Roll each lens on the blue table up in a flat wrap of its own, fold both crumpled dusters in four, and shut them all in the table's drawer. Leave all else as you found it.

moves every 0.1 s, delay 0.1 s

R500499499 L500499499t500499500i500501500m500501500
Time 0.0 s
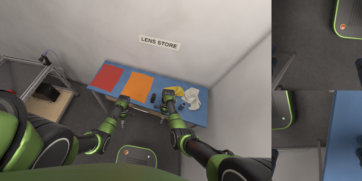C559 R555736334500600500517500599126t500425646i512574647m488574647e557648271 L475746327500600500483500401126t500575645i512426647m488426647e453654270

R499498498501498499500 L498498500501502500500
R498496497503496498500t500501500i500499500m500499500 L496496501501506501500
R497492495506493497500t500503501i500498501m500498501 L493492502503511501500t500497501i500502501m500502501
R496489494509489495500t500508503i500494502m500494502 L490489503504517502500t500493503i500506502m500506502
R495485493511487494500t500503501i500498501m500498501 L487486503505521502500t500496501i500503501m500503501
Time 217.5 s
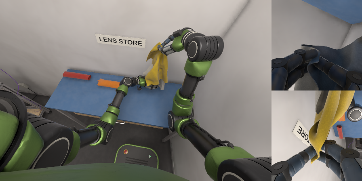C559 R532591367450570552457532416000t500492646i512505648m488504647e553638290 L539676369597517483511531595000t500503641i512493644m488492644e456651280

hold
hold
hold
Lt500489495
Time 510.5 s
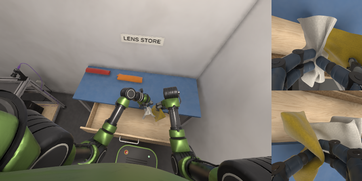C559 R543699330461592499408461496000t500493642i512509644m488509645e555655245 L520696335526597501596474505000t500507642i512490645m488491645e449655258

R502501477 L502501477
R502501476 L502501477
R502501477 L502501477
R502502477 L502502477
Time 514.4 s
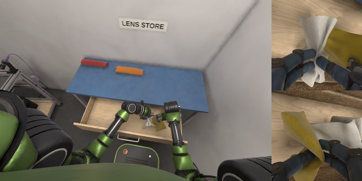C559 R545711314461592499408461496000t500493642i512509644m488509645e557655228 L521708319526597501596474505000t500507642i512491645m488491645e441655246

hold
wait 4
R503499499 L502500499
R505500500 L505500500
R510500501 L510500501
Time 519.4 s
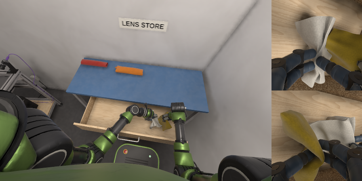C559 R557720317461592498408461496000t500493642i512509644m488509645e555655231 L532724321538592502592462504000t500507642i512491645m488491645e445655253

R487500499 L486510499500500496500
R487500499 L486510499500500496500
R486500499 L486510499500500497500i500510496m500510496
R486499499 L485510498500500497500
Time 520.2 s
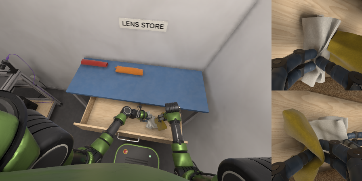C559 R549720316462593498408462496000t500493642i512509644m488509645e556655230 L523731321545589502589454504000t500506641i512492645m488492645e444655250

R485500499 L486510498501500496500
R485499499 L486510498500500497500
R485499499 L486510498500500497500
R485499499500500499500 L486510499500500497500
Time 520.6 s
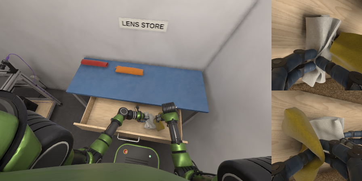C559 R545721316462593498407462496000t500493642i512509644m488509645e556655231 L519734321549587502587451503000t500506641i512492645m488492645e444655249

R485499498 L485509499500500497500
R485500498 L485509499500500497500
R485500498500500499500 L485509499500500497500
R485500499 L486510498
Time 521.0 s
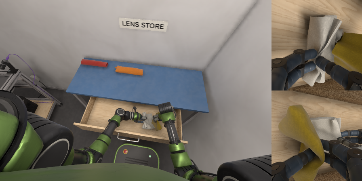C559 R540721316463593498407463496000t500493642i512509644m488509645e557655231 L514737321552585502585448504000t500506641i512492645m488492645e445655249

R485499499 L486509499500500498500
R485499499500500499500 L486509499500500497500
R485499498 L485509499
R484499498500500499500 L485510498500500497500
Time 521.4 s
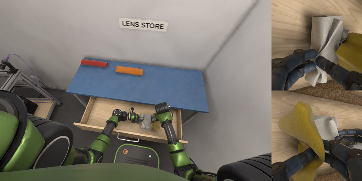C559 R536721316464593498407464496000t500493642i512509644m488509645e557655232 L510740321554584502584445504000t500506641i512492645m488492645e446655249

R485500498 L486509498
R487500499500500499500 L488508499501500498500
R490500499 L491506499
hold
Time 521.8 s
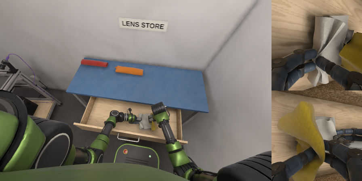C559 R531721315466594498406465496000t500493642i512509644m488509645e557655233 L506743320557582503582443503000t500506641i512492645m488492645e446655250

R497499499
L499500499
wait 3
L500499499500500499500
L499500499
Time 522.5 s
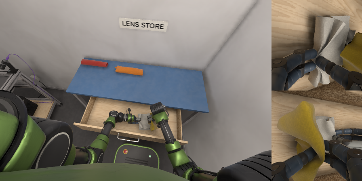C559 R530721315466594498406466496000t500493642i512509644m488509645e557655233 L505743320557582503582443503000t500506641i512492645m488492645e447655251

R498499499501500503500 L498501499
R495498499500500506500 L496502500
R492498499500500511500 L494504499500500499500
R490498499500500514500 L492505499
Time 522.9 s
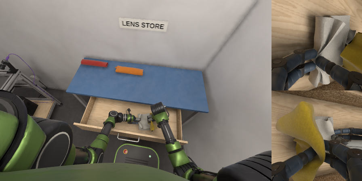C559 R529720315463593498407463496000t500493642i512509644m488509645e557655233 L504744320558582503582442503000t500506641i512492645m488492645e447655251

R489499499500500516500 L492506499500500498500
R489499499499500517500 L491505499
R488500499499500518500 L492505499500500498500
R491501499499500517500t500511495 L493504499
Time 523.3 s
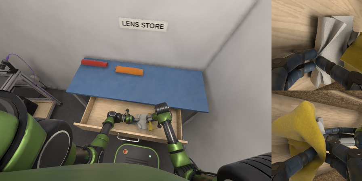C559 R525720315448585498415448496000t500493642i512509644m488509645e557655232 L502745320559581503581441503000t500506641i512492645m488492645e447655253

R496503499500500514500 L495503499
R502505499500500510500
R507507499500500506500
R509508499
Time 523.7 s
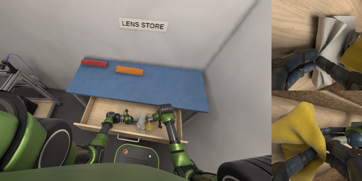C559 R524721315436577497423436497000t500493642i512509645m488509645e557655231 L500747320560580503580440503000t500506641i512492645m488492645e447655254

R510508500500500502500
R511508500
R511508500500500501500
R512507500
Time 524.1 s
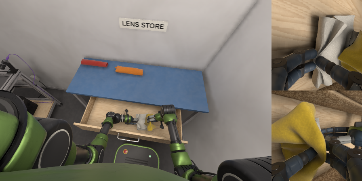C559 R527723315434575497425434497000t500493642i512509645m488509645e556655232 L500747320560580503580440503000t500506641i512492645m488492645e447655254

R512506500
R512505500
R512505500
R513505500
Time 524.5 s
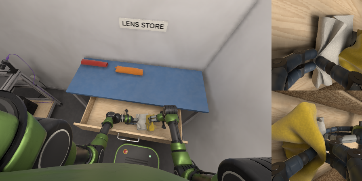C559 R531726315433575497426433497000t500493642i512509645m488509645e556655232 L500747320560580503580440503000t500506641i512492645m488492645e447655254

R513505500
R513506500
R512506499
R512506499
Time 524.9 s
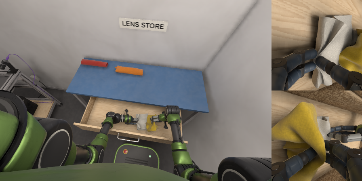C559 R535727316433575497426433497000t500493642i512509645m488509645e556655233 L500747320560580503580440503000t500506641i512492645m488492645e447655254

R512506499
R512506500
R512507500
R511507500
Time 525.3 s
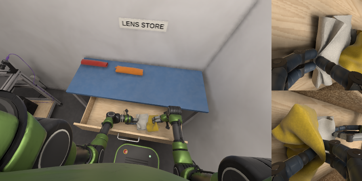C559 R538729316433575497426433497000t500493642i512509645m488509645e556655233 L500747320560580503580440503000t500506641i512492645m488492645e447655254

R508506499
R506504499
hold
hold
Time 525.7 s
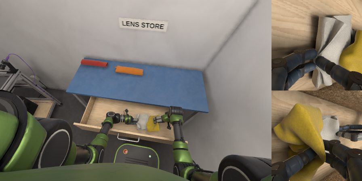C559 R541731316433575497426433497000t500493642i512509645m488509645e556655234 L500747320560580503580440503000t500506641i512492645m488492645e447655254

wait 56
R500498500500500502500
R499495500500500504500
R499492500500500506500
R498489499500500508500
